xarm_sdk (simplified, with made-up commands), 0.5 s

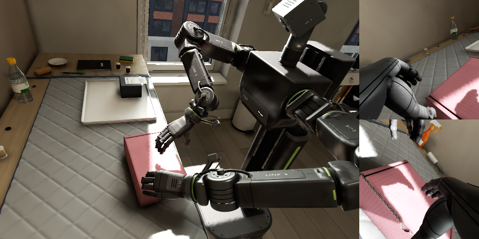R 479 101 116, 12 2 -99, 94 32 12, 81, tips 13 -17 99, 18 96 100, 4 96 102, -11 97 98, -24 94 81. L 566 254 150, 11 -52 -85, -93 24 -27, 52, tips 13 -8 105, 17 -72 105, 3 -73 105, -10 -73 102, -23 -75 92. Base. Camera 672 596 644, -29 -74 -60, -95 27 13
right.set_servo_cartesian([478.5, 101.0, 116.0, 173.3, 1.3, 108.8])
right.set_gripper_position(850)
right.move_thumb(13.0, -17.5, 99.1)
right.move_index(17.9, 96.0, 100.2)
right.move_middle(3.7, 95.5, 101.8)
right.move_ring(-10.8, 97.3, 98.1)
right.move_little(-23.8, 94.2, 81.0)
left.set_servo_cartesian([565.8, 254.2, 150.3, -162.5, -27.5, -112.9])
left.set_gripper_position(545)
left.move_thumb(12.8, -8.0, 104.7)
left.move_index(17.2, -72.0, 105.4)
left.move_middle(3.4, -72.5, 105.4)
left.move_ring(-10.4, -73.0, 102.2)
left.move_little(-23.3, -74.6, 91.9)
base.move(0.0, 0.0, 0.0)

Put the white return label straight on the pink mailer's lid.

right.set_servo_cartesian([474.5, 100.3, 127.1, 172.2, 1.6, 108.7])
right.move_thumb(13.1, -17.1, 99.4)
right.move_index(18.0, 95.8, 100.4)
right.move_middle(3.1, 96.8, 101.1)
right.move_ring(-10.8, 97.4, 98.1)
right.move_little(-23.8, 93.8, 81.4)
left.set_servo_cartesian([547.1, 256.9, 153.0, -158.5, -23.3, -118.6])
left.set_gripper_position(560)
left.move_thumb(12.8, -6.7, 104.7)
left.move_index(17.2, -72.8, 105.4)
left.move_middle(3.3, -72.3, 105.3)
left.move_ring(-10.5, -72.8, 102.2)
left.move_little(-23.3, -74.6, 92.2)
base.move(0.0, -0.1, 0.0)
